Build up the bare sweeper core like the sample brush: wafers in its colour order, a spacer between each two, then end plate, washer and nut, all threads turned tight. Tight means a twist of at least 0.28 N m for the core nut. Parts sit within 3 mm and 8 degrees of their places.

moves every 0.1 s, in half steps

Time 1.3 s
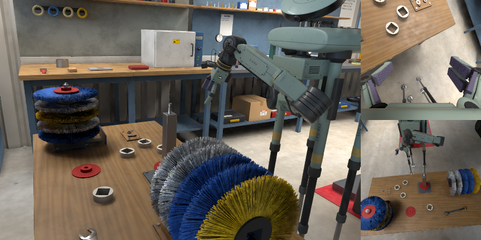C518 R532569545464589528506472596120e607554466

R500500500500500500460
R504500482499498503460
R510500454496494506460
R517500423494490508460
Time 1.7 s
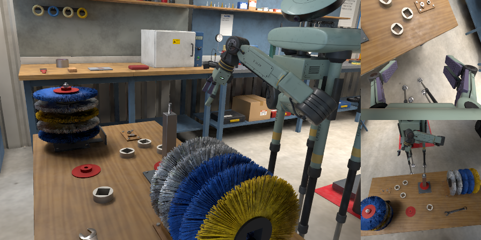C518 R533569539461588526505474596101e611555465

R522500400492488509460
R524500387491486511460
R526498382489486512460
R524500382489486512460
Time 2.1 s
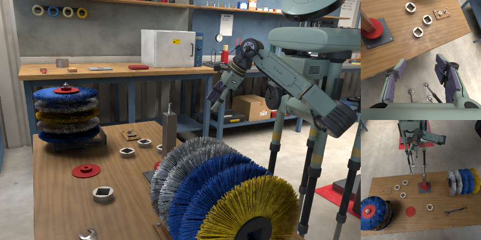C518 R538568516452586517498480598064e628565465

R524500382489486512465
R525500384489486512500
R526498382489486512500
R524500382489486512500
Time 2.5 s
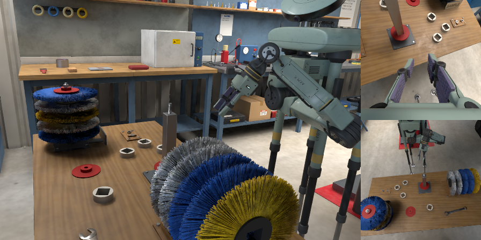C518 R543568492443582506490486598034e643575468

R524500382490484514500e543544522
R525500384489484512500e536542520
R525498384489486512500
R524498382489486512500
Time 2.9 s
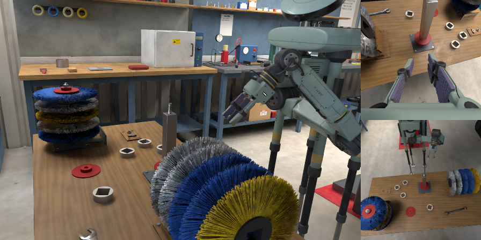C518 R548568468436577495481491598034e651584473

R525500380490484514500
R526500382490484514500
R525500380489484512500
R524498382489486512500
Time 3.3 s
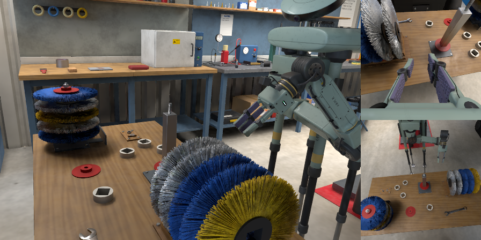C518 R553568444430570483472495596034e655589476

R522498383489486512500
R524498382490484514500
R524498382490484514500
R523500385489484512500
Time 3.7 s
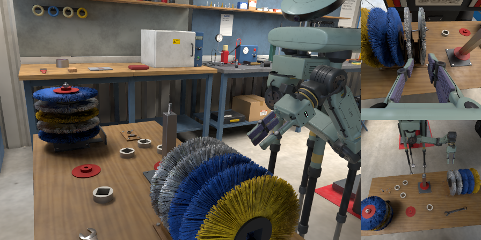C518 R558568420427562472463498593034e655592477

R520500382489486512500
R504510398491488511500
R480522420492490509500
R458532442
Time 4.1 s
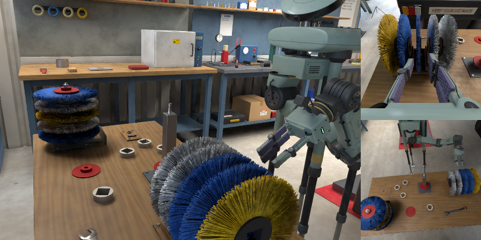C518 R558571400425556464456499590034e652593475

R447536461
R446536471
R451532478
R466522486
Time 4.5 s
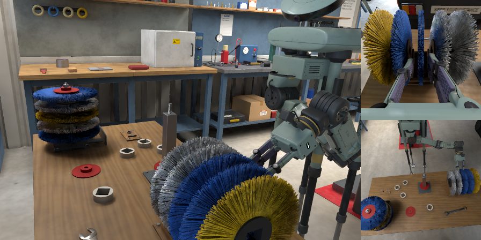C518 R548578394425555463456500590034e645595473

hold
hold
hold
R500500500500500500466
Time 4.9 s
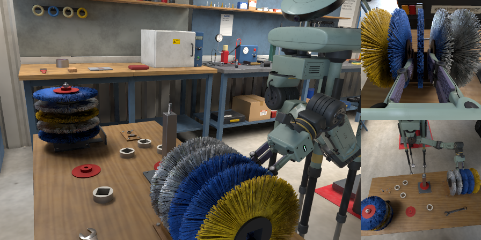C518 R547579394425555463456500590034e643595473

hold
hold
hold
hold
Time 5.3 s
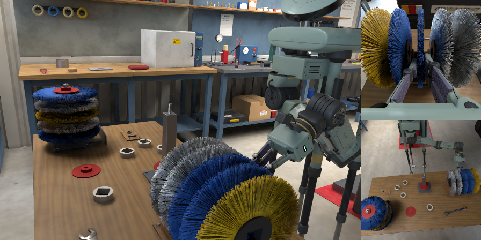C518 R547579394425555463456500590012e643595473

hold
hold
hold
hold
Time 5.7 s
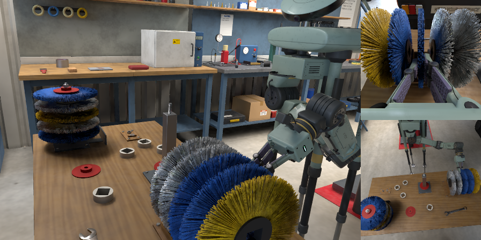C518 R547579394425555463456500590012e643595473

hold
hold
R500482500
R500454500
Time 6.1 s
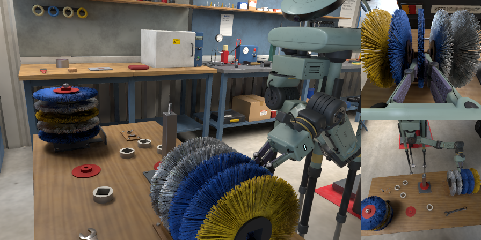C518 R547577394425556463456500590012e643594472

R500420500
R501396502
R503384503497500503500
R510384505496498506500
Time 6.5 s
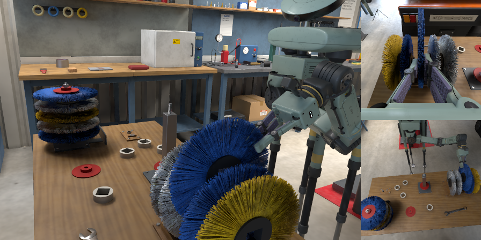C518 R547556394425555463456500590011e641581469

R527390512494498508500e505452496
R546398523494500513500e520472504
R561404532492500515500e532484508
R571410535491500518500e542492513
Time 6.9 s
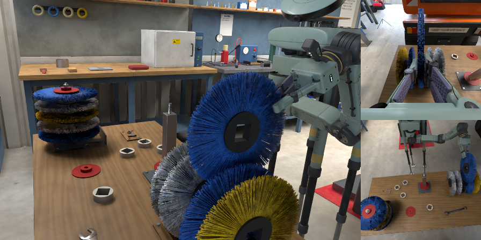C518 R557536399421548461455500589011e645573469

R568416541494500519500
R566416548498500520500
R549428558509502520500
R525442568520504523500
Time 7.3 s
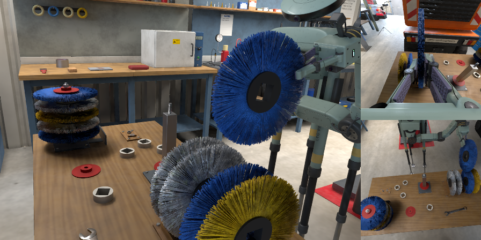C518 R569520410415538462456492590011e653571472

R497466568531504523500
R477486564534504520500
R465500558537504517500
R457508554537506515500
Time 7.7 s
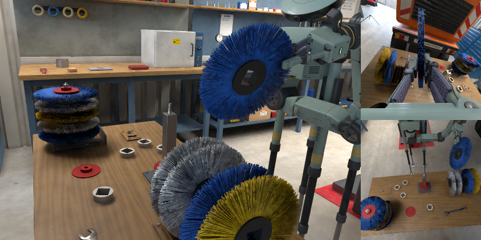C518 R564517423410535473461464585011e653573472

R454514551537506515500
R451518550537506515500
R451518550537506515500
R451518550539506515500
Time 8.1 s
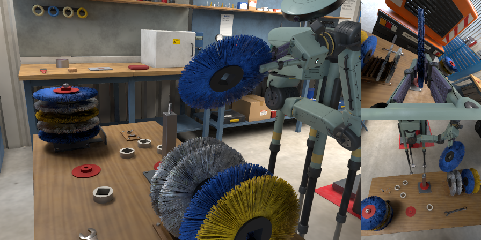C518 R555521433406531486469440574011e650578471

R451518550539506515500
R451518550538506513500
R451520548537504515500
R451520548537504515500
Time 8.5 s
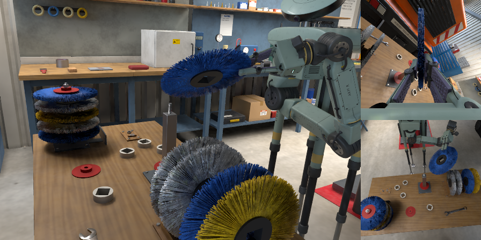C518 R545525443403524496478420555011e646585471

R453522547537506515500
R449524551537506515500e467550502
R451528550536506513500
R451532550537506515500
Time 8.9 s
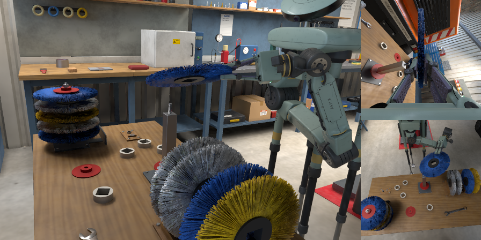C518 R534530454401515505487406532011e640595472

R453540547537506515500
R453550547537506515500
R456564544534504514500
R460578539529504511500
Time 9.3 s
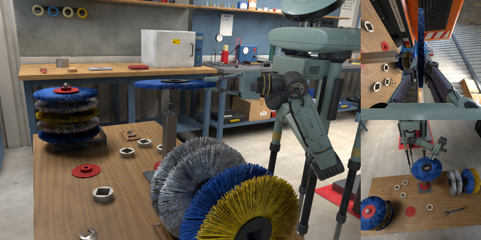C518 R525542463401503511498400507011e635611477

R475574525520504508500
R487560513510502505500
R496538506
hold
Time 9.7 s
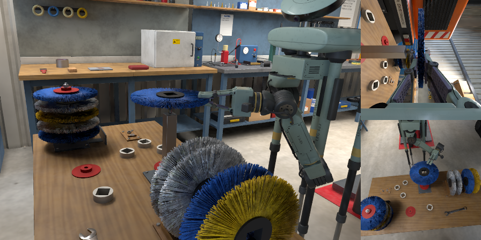C518 R522553466401500512500400501011e633624485

hold
R502498499
hold
R502500499503500501500
hold
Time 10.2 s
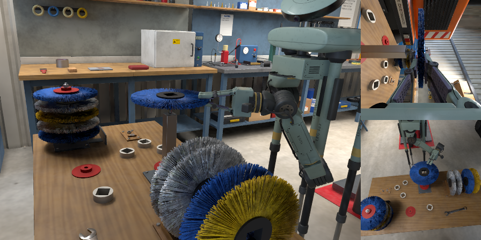C518 R522553466401500512500400500011e633624485

hold
R500502500
R500520500
R500542500499502503500
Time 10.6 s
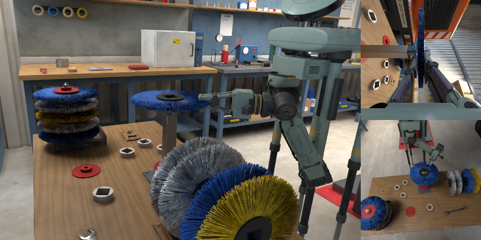C518 R522556466401500512500400500011e633625486

R500552500
R498550501
R500550500
R500558500
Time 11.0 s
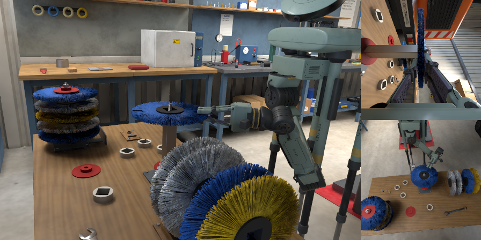C518 R522567466401500513500400500011e632633493

R500574500
R500590500
R500600500
R500602500
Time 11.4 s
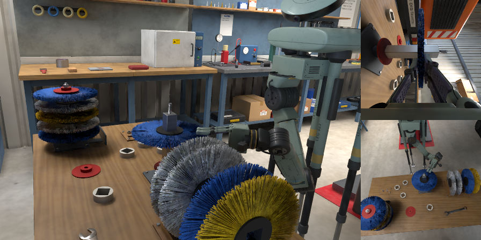C518 R522586466401499513501400500011e630644506

R498604501
R498598501
R500590500
R501576502
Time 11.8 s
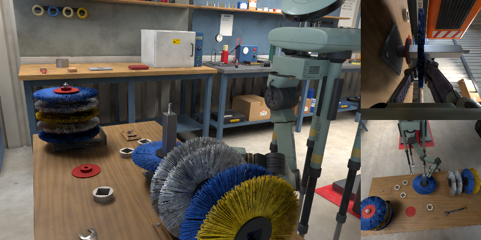C518 R522605466401499513501400500011e626652521

R500552500
R500532500
R500516500
R500504500
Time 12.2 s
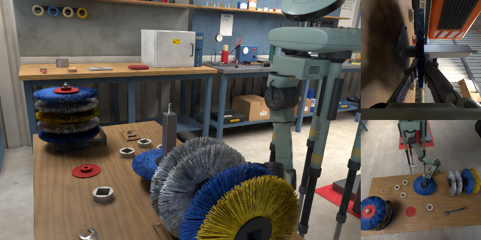C518 R522611466401499513501400500011e623655527

hold
hold
R500502500499500498516
hold
hold
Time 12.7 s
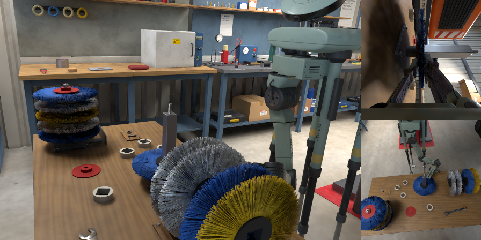C518 R522612466401499513501400500016e623655527

hold
hold
hold
R514500497
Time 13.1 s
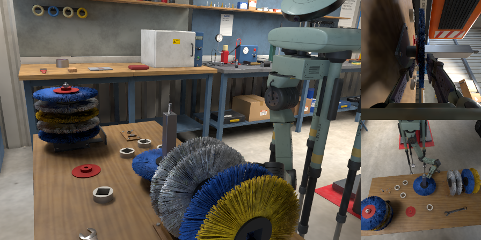C518 R522612466401500513500400500028e624655527

R539500496
R561494492e515502512
R571480491
R563464492
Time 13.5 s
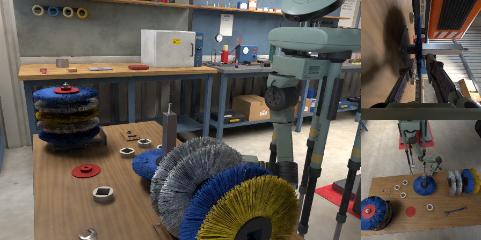C518 R535609464401500512501400500028e626655529

R540448495
R519452500
R506472500
hold
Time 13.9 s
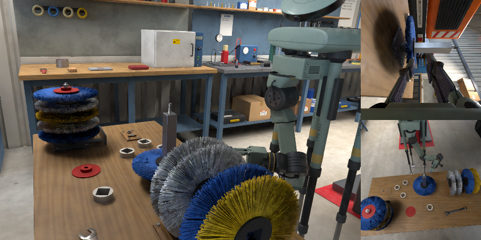C518 R538602464401500513500400500028e629653524

hold
R500500500
R494486502499498496540
R485460501495494491540
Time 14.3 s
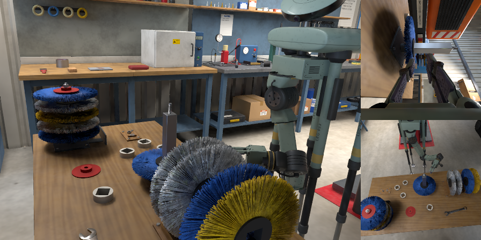C518 R537600464401502512498400501029e630653524

R473434503491490484540
R466412501487488479540
R461402502484486476537
R454396501484484476500
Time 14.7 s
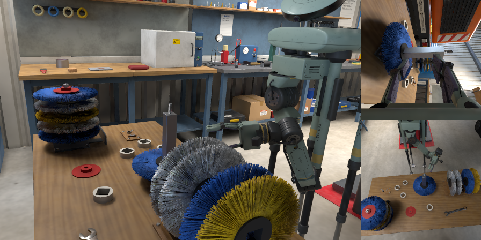C518 R530582464402518502483402510060e636642505

R445398499483482474500e510376364
R435404496482482472500e490358368
R427414490480482473500e464352385
R418426487480482473500e441350404
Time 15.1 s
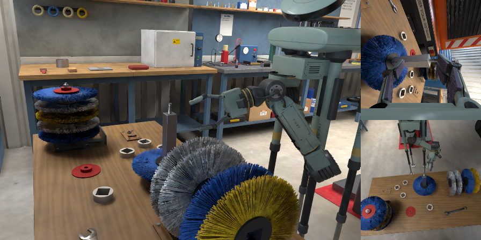C518 R516563463408536487462409519076e633613478

R406438483480480473500
R398450477480480471500
R394464474480482473500
R391476471480482473500
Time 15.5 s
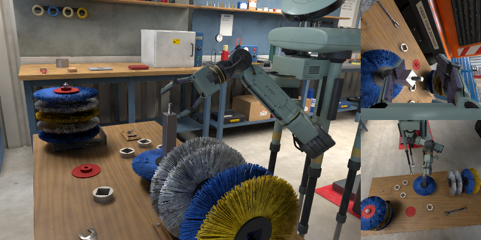C518 R495554459419551471442422524076e615584466

R389490470481482475500
R391498469481482475500
R393508468483484474500
R392516466480482473500
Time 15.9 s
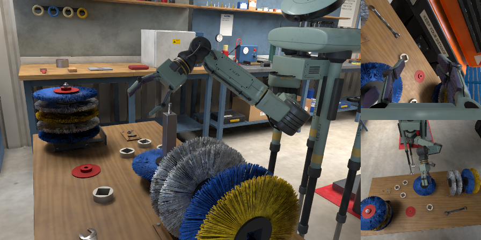C518 R473554453434561455426438525076e592565468

R397530469480482471500
R406544472480482471500
R420560474480482471500
R436574477478480472500
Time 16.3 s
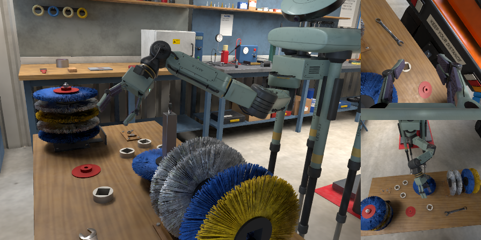C518 R454563448454565440412458522076e569556479

R450588483477480470500
R465600489479482469500
R478612490480482471500
R491618492480484473500
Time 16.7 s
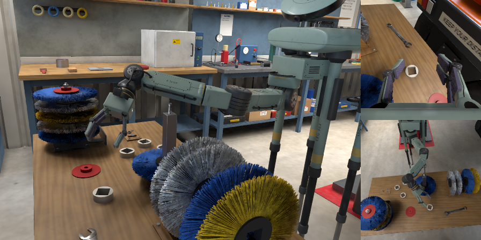C518 R447583446476562426403480515076e553559491

R499616496483484474500
R504614499485486475500
R503598501487488479500
R504574499491490484500e465526547
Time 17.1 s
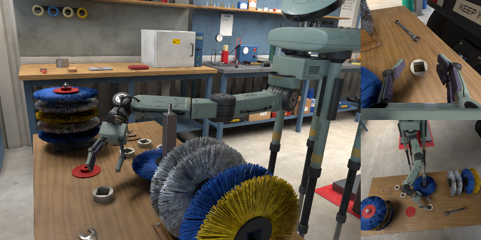C518 R447605445493557418400497507076e543569502

R502544499492494490500
R502520499
hold
hold
hold
